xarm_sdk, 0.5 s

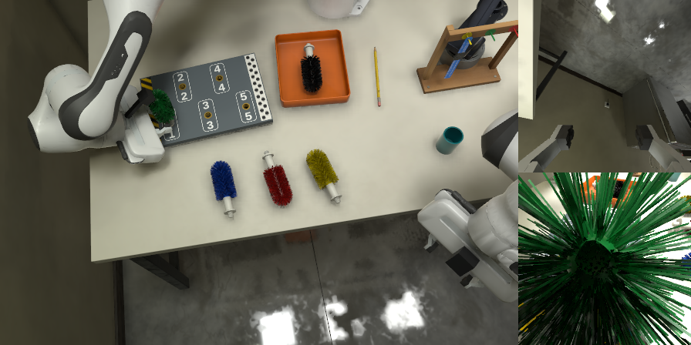R 642 -403 59, -79 30 -54, 36 93 0, 33. L 516 264 170, 40 -9 -91, 9 99 -5, 70. Camera 826 150 1013, -23 -29 -93, -68 73 -6
right.set_servo_cartesian([642.2, -403.3, 59.4, 179.6, -57.5, 159.4])
right.set_gripper_position(353)
left.set_servo_cartesian([515.7, 263.6, 169.9, -176.6, 24.1, 176.0])
left.set_gripper_position(745)

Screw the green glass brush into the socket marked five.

right.set_servo_cartesian([643.1, -416.7, 58.9, 179.6, -57.5, 124.8])
left.set_servo_cartesian([515.6, 264.0, 169.9, -176.7, 24.1, 175.9])
